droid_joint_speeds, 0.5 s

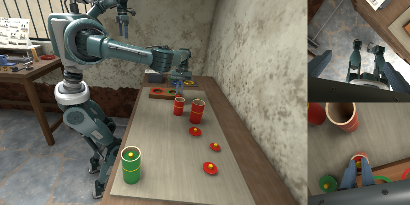R joints 82 44 -90 84 -99 97 -13, 492 -296 914, -15 -20 -97, -80 60 0, 12. L joints 127 48 -93 123 -56 97 -104, 313 163 1160, 0 0 -100, 0 -100 0, 110. Torso joints 413. Base. Camera -18 -962 1321, 40 76 -51, 90 -44 4

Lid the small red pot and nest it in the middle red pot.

[0.00, 0.00, 0.00, 0.00, 0.00, 0.00, 0.00, 0.75, 0.00, 0.00, 0.00, 0.00, 0.00, 0.00, 0.00, 0.00, 0.000, 0.000, 0.000, 0.000]
